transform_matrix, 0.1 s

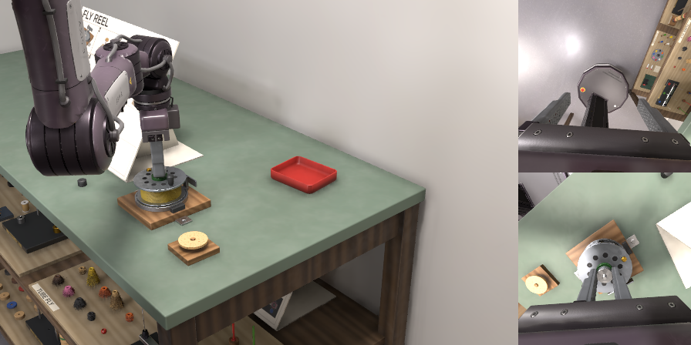R 361 -414 86, -1 0 -100, 97 -25 -1, 23. L 271 142 191, 0 0 -100, 42 -91 0, 110. Base. Camera -707 -124 623, 81 -37 -45, -43 -90 -2
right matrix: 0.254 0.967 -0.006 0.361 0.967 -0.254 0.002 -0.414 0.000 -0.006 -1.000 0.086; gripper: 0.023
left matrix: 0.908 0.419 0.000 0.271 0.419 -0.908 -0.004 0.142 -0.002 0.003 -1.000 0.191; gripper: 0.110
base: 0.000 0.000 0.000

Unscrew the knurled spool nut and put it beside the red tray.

right matrix: -0.197 0.980 -0.007 0.361 0.980 0.197 0.004 -0.415 0.005 -0.006 -1.000 0.086; gripper: 0.009
left matrix: 0.908 0.419 -0.001 0.272 0.419 -0.908 -0.004 0.142 -0.002 0.003 -1.000 0.191
